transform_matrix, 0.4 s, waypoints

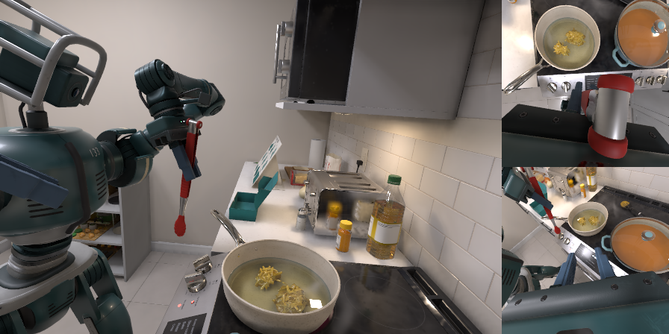R 401 -213 369, 30 73 -61, 93 -37 1, 36. L 392 71 318, 43 1 -90, 4 -100 1, 13. Base. Camera 691 -378 470, -34 91 -24, 93 36 6
right matrix: 0.221 0.928 0.300 0.401 0.572 -0.372 0.731 -0.213 0.790 0.010 -0.613 0.369; gripper: 0.036
left matrix: 0.903 0.036 0.429 0.392 0.035 -0.999 0.010 0.071 0.429 0.006 -0.903 0.318; gripper: 0.013
base: 0.000 0.000 0.000

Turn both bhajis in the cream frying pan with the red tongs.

left matrix: 0.903 0.036 0.429 0.392 0.035 -0.999 0.010 0.072 0.429 0.006 -0.903 0.319; gripper: 0.008
